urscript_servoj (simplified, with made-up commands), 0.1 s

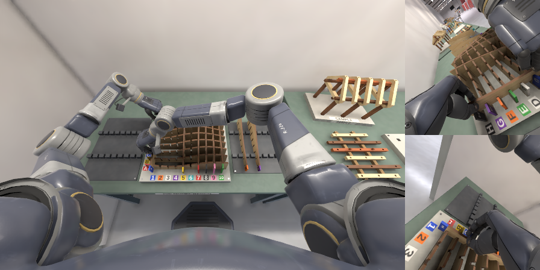R joints -12 81 -104 69 96 -37 -13, 378 235 101, -2 0 -100, 0 100 0, 0, tips 15 40 124, 24 55 125, 6 54 125, -10 40 66, -21 39 59. L joints 39 68 -73 48 100 -86 -87, 557 236 105, -4 -2 -100, 1 100 -2, 0, tips 15 -38 125, 16 -53 126, 7 -45 63, -10 -43 56, -22 -42 51. Torso joints 673. Base. Head 0 57. Camera 104 3 665, 54 0 -84, 0 -100 0
right: servoj([-0.2085, 1.4110, -1.8232, 1.1968, 1.6710, -0.6458, -0.2276])
right: rq_move(255)
right: set_thumb([0.015, 0.040, 0.124])
right: set_index([0.024, 0.055, 0.125])
right: set_middle([0.006, 0.054, 0.125])
right: set_ring([-0.010, 0.040, 0.066])
right: set_little([-0.021, 0.039, 0.059])
left: servoj([0.6830, 1.1816, -1.2695, 0.8312, 1.7481, -1.5051, -1.5125])
left: rq_move(255)
left: set_thumb([0.015, -0.038, 0.125])
left: set_index([0.016, -0.053, 0.126])
left: set_middle([0.007, -0.045, 0.063])
left: set_ring([-0.010, -0.043, 0.056])
left: set_little([-0.022, -0.042, 0.051])
set_torso([0.673])
set_base([0.000, 0.000, 0.0000])
set_head([0.0014, 0.9997])

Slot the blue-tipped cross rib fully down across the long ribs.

right: servoj([-0.2124, 1.3821, -1.8282, 1.1805, 1.6587, -0.6319, -0.2399])
right: set_thumb([0.015, 0.043, 0.125])
right: set_index([0.024, 0.051, 0.125])
right: set_middle([0.006, 0.051, 0.125])
right: set_ring([-0.010, 0.041, 0.066])
right: set_little([-0.021, 0.039, 0.060])
left: servoj([0.6723, 1.1633, -1.2699, 0.8045, 1.7385, -1.4929, -1.5382])
left: set_thumb([0.017, -0.059, 0.116])
left: set_index([0.021, -0.032, 0.117])
left: set_middle([0.007, -0.044, 0.063])
set_base([0.000, 0.000, -0.0003])
